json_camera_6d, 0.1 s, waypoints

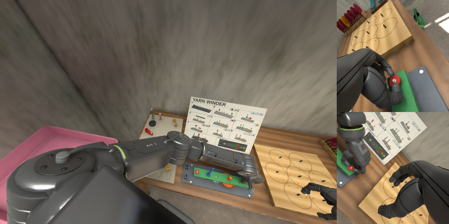R 493 308 380, 0 70 72, 8 -72 69, 48, tips 13 9 105, 20 70 105, 6 70 105, -9 34 55, -18 33 50. L 396 352 558, -4 74 68, -100 -3 -2, 9, tips 14 -23 91, 15 -53 92, 5 -37 56, -9 -34 51, -18 -34 46. Base. Camera 700, 0 -70 -72
{"right": {"position": [0.493, 0.308, 0.380], "rotation": [-0.997, -0.057, 0.055, 0.079, -0.716, 0.693], "gripper": 0.048, "thumb": [0.013, 0.009, 0.105], "index": [0.020, 0.070, 0.105], "middle": [0.006, 0.070, 0.105], "ring": [-0.009, 0.034, 0.055], "little": [-0.018, 0.033, 0.050]}, "left": {"position": [0.396, 0.352, 0.558], "rotation": [-0.006, 0.677, -0.736, -0.999, -0.034, -0.024], "gripper": 0.009, "thumb": [0.014, -0.023, 0.091], "index": [0.015, -0.053, 0.092], "middle": [0.005, -0.037, 0.056], "ring": [-0.009, -0.034, 0.051], "little": [-0.018, -0.034, 0.046]}, "base": [0.000, 0.000, 0.000]}

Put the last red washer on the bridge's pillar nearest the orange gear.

{"right": {"position": [0.492, 0.308, 0.380], "rotation": [-0.997, -0.056, 0.056, 0.079, -0.716, 0.693], "gripper": 0.048, "thumb": [0.013, 0.009, 0.105], "index": [0.020, 0.069, 0.105], "middle": [0.006, 0.069, 0.105], "ring": [-0.009, 0.034, 0.055], "little": [-0.018, 0.033, 0.050]}, "left": {"position": [0.396, 0.358, 0.564], "rotation": [-0.005, 0.682, -0.731, -0.999, -0.029, -0.021], "gripper": 0.000, "thumb": [0.014, -0.025, 0.090], "index": [0.016, -0.049, 0.090], "middle": [0.005, -0.037, 0.056], "ring": [-0.009, -0.034, 0.051], "little": [-0.018, -0.034, 0.045]}, "base": [0.000, 0.000, 0.000]}
